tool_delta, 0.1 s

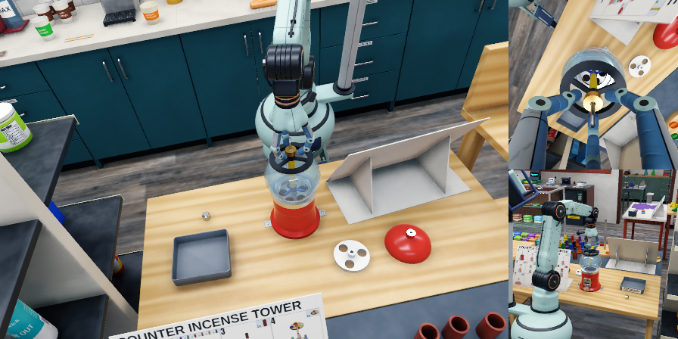R 20 632 700, 0 100 1, 26 1 -97, 41, tips 0 -28 147, 24 14 146, -24 14 146. Base. Camera 939, -8 70 71, 99 12 0

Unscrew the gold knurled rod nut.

R500500500500500500493t500506500i496498500m504498500 B500500500
